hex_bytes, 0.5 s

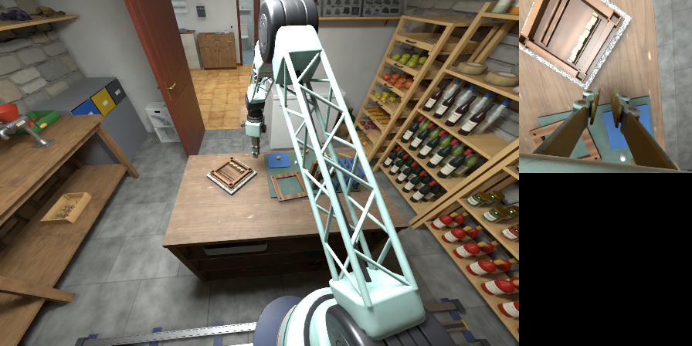R -21 729 865, 1 100 -2, 26 1 97, 26. Base. Head -5 47. Camera 1707, 0 73 69, 100 0 0

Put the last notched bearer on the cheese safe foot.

344AED89F7ED8113A4DA3800800800800800
